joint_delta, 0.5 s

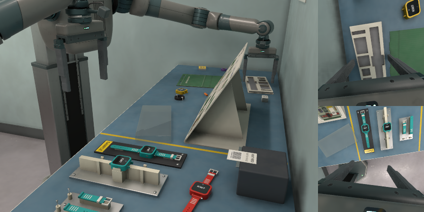R joints 68 58 -51 135 -84 112 -106, 427 -298 221, 0 0 -100, 0 -100 0, 128. L joints 62 58 -62 60 76 -86 -66, 634 631 31, 0 -1 -100, -90 -43 0, 128. Torso joints 690. Base. Camera 1087 -827 472, -55 74 -38, 80 60 -1

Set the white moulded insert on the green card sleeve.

L485491501485497521493494 B500500500
